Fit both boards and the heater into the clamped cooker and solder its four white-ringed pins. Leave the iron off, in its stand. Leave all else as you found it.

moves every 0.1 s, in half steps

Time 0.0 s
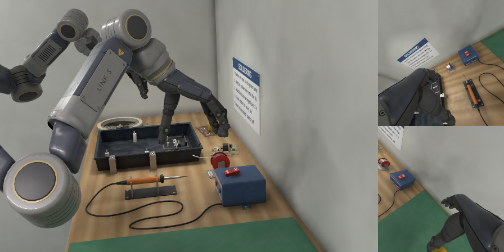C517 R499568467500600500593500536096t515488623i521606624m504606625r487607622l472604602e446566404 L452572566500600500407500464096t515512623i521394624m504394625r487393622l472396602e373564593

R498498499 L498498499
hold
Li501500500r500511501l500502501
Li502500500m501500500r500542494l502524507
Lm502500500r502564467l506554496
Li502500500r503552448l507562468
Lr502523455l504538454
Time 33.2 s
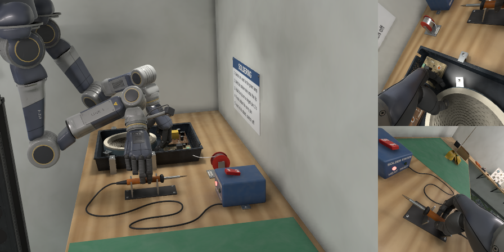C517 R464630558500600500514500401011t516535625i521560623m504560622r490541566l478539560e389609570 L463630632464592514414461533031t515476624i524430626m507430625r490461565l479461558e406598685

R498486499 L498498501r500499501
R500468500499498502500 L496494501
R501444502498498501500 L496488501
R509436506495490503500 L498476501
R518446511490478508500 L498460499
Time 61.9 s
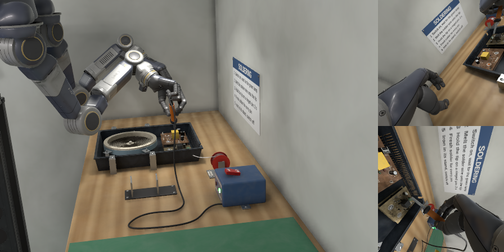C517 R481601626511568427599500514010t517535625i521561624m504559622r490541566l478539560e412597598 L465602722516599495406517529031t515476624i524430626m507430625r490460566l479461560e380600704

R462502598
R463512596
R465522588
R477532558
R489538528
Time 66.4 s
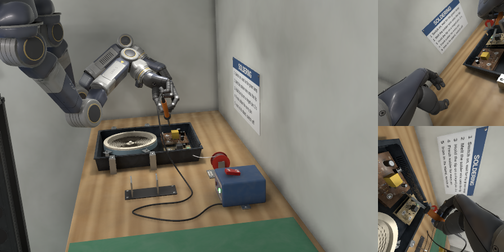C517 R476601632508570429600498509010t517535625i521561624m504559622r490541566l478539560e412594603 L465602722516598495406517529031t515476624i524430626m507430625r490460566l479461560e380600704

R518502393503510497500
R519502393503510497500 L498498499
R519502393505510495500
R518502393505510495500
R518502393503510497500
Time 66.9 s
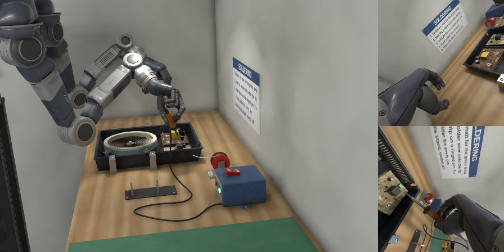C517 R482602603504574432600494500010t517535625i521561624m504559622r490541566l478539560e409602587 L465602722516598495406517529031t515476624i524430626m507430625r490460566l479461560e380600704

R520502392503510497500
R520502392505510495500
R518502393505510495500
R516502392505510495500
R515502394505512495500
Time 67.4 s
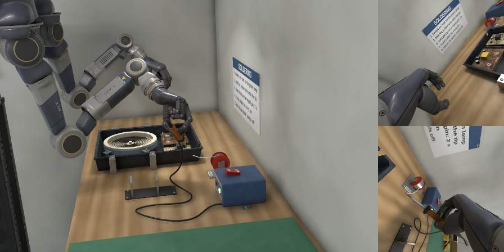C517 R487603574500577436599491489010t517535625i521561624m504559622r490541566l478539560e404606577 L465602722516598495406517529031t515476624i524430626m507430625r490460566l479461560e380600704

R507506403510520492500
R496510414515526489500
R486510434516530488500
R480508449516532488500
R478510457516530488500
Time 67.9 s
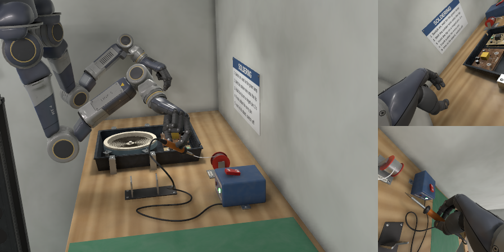C517 R486605554493585447592485464010t517535625i521561624m504559622r490541566l478539560e402607574 L465602722516598495406517529031t515476624i524430626m507430625r490460566l479461560e380600704

R478512457515530489500
R478510457515532489500
R478510457516532488500
R479510461516530488500
R478512467517530490500
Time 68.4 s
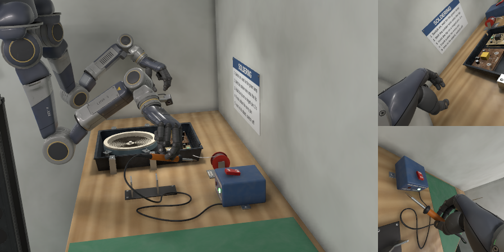C517 R480609543490593464576484437010t517535625i521561624m504559622r490541566l478539560e400608572 L465602722516598495406517529031t515476624i524430626m507430625r490460566l479461560e380600704

R474512481517532490500
R473514499515532489500
R470516519516530488500
R469516531516530488500
R468516537517530490500
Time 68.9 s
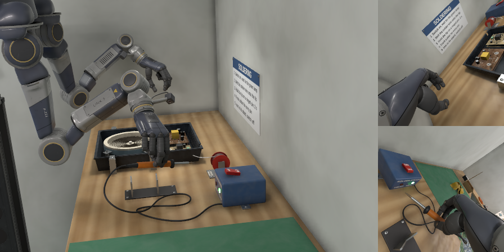C517 R473614545492598482552488416010t517535625i521561624m504559622r490541566l478539560e397608572 L465602722516599495406517529031t515476624i524430626m507430625r490460566l479461560e380600704

R467518539517532490500
R467518541517532490500
R469522539515530489500
R475538531513524491500
R480552520510516494500
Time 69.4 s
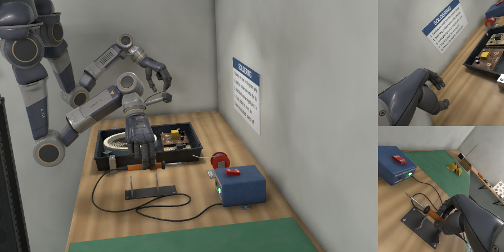C517 R465621556499600497526497404010t517535625i521561624m504559622r490541566l478539560e391609571 L465602722516598495406517529031t515476624i524430626m507430625r490460566l479461560e380600704

R489546510
R496532501502502499500
R498520499
R500514500
R500510500
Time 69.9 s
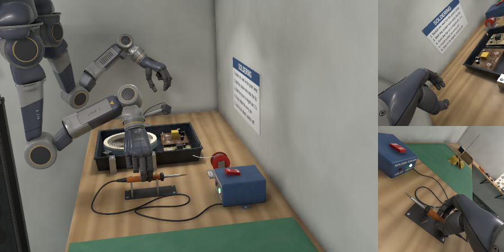C517 R464629558501600500523500403010t517535625i521561624m504559622r490541566l478539560e387609568 L465602722516599495406517529031t515476624i524430626m507430625r490460566l479461560e380600704

R499506498
hold
hold
hold
Rt500512497i500495499m500495498
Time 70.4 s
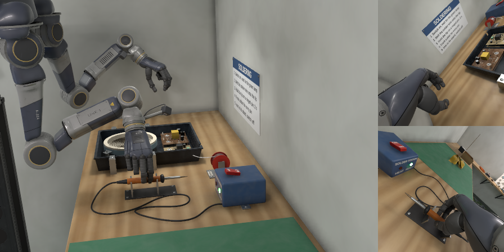C517 R464630558501600500523500403010t517535625i521561624m504559622r490541566l478539560e387609568 L465602722516598495406517529031t515476624i524430626m507430625r490460566l479461560e380600704

Rt501500500i500499500m500499500
R498494499t500499500i500501500m500501500
R498486499t500498500i500503500m500503500
R499470498t499497499i500504500m500504500
R501454498t499490499i500508500m500509501
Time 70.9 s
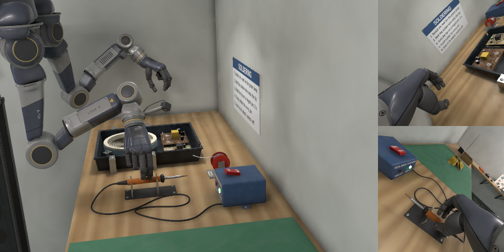C517 R464626558501600500523499403018t517531625i522565624m503563622r490541566l478539560e388609569 L465602722516598495406517529031t515476624i524430626m507430625r490460566l479461560e380600704

R509434496504498501500i501507501m501508502
R522422493505494503500t499494499i502504501m502505502e564490539
R551438486509486506500i502500501m502500502e580484543
R577464483513478507500m502499501
R591480476514474508500
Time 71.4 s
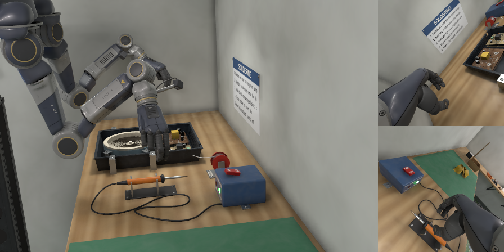C517 R478611555495600508535509407030t516524624i524569625m506569625r490541566l478539560e406605578 L465602722516598495406517529031t515476624i524430626m507430625r490460566l479461560e380600704

R593488475514472508500t499500500m501501500
R593494477517472506500
R593494477517474506500
R595494477517474506500
R594496479515472506500
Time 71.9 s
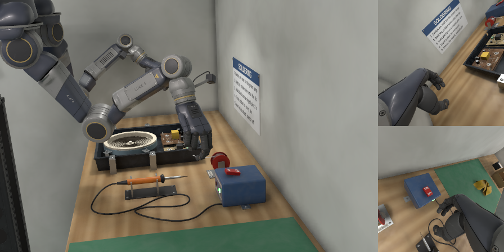C517 R503609550483596520556526421031t515524624i524569625m507570625r490541566l478539560e430593578 L465602722516598495406517529031t515476624i524430626m507430625r490460566l479461560e380600704

R587504481515474506500
R575514482513478505500
R544524489508488502500
R516528496
R500526500501500498500
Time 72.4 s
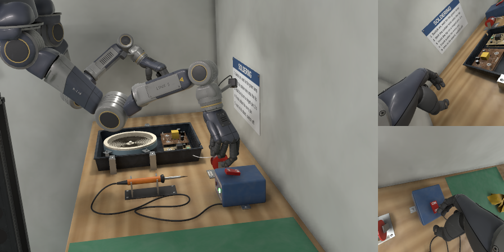C517 R517613547476594525564534432031t515524624i524569625m507570625r490541566l478539560e442583573 L465602722516599495406517529031t515476624i524430626m507430625r490460566l479461560e379600704

R496522501
R498520501
R498518499
hold
hold
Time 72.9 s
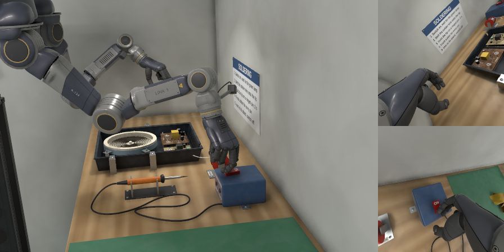C517 R517617547477594525564534431031t515524624i524569625m507570625r490541566l478539560e440585573 L465602722516598495406517529031t515476624i524430626m507430625r490460566l479461560e379600704

R498502499i500502500
R498500499i500501500
hold
hold
R498500499
R498500501
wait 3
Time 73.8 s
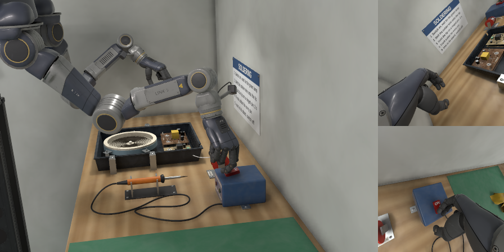C517 R517617548477594525564534431031t515524624i523569625m507570625r490541566l478539560e440585573 L465602722516598495406517529031t515476624i524430626m507430625r490460566l479461560e380600704

R498482499i501502501
R494460500
R480440505495502497500i500500501
R462432511490504491500i500499499
R439444519485504486500
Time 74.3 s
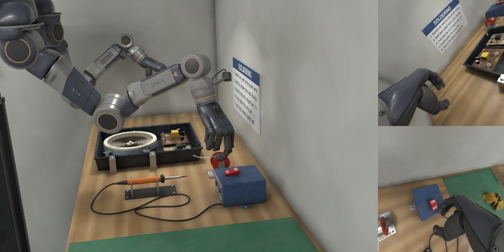C517 R513606549481596522564529429031t515524624i524570626m507570625r490541566l478539560e439586575 L465602722516599495406517529031t515476624i524430626m507430625r490460566l479461560e379600704

R423462525479506484500i500499499
R416474528478506482500
R416480528480506482500
R432486522483506487500
R453490515488504491500
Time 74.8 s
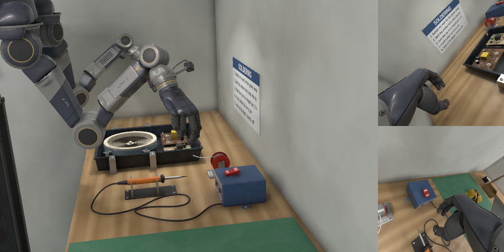C517 R493599555497600504563505422031t515524624i524569625m507570625r490541566l478539560e421599579 L465602722516598495406517529031t515476624i524430626m507430625r490460566l479461560e380600704

R473494507493502494500
R484496504496502499500
R491498502
R496500499500500500500
hold
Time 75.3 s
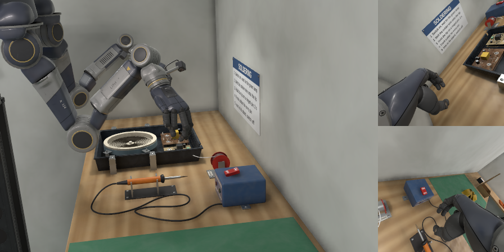C517 R489598556500600500562500422031t515524624i524569625m507570625r490541566l478539560e417601579 L465602722516599495406517529031t515476624i524430626m507430625r490460566l479461560e380600704

hold
hold
hold
hold
hold
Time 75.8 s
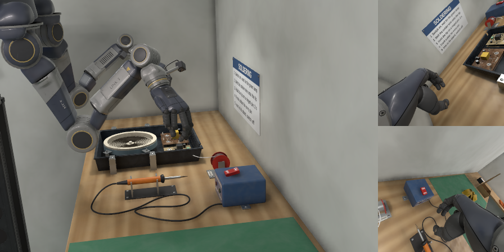C517 R489598556500600500562500422031t515524624i524569625m507570625r490541566l478539560e417601579 L465602722516598495406517529031t515476624i524430626m507430625r490460566l479461560e380600704

hold
hold
hold
hold
hold
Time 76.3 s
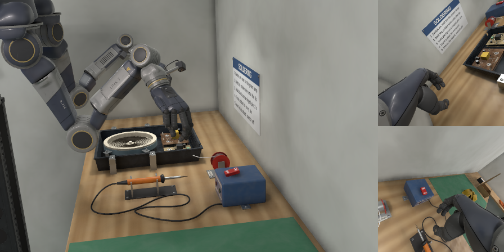C517 R489598556500600500562500422031t515524624i524569625m507570625r490541566l478539560e417601579 L465602722516598495406517529031t515476624i524430626m507430625r490460566l479461560e380600704

done
